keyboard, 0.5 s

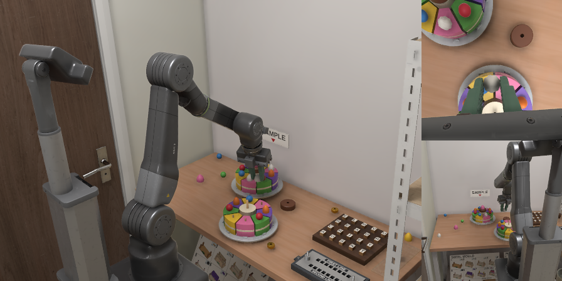R 111 841 1520, 12 97 22, 87 0 -49, 23. Base. Camera 999, -3 41 91, 100 7 0

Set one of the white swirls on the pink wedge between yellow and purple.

> d7 f33 s34 q2 x23
